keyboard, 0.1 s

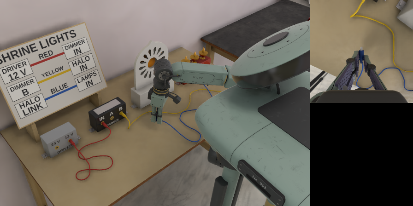R 14 958 1058, -8 100 2, 32 1 95, 12. Base. Camera 1040, 0 64 77, 100 0 0

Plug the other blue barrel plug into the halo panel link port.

> d7 w25 e5 x12
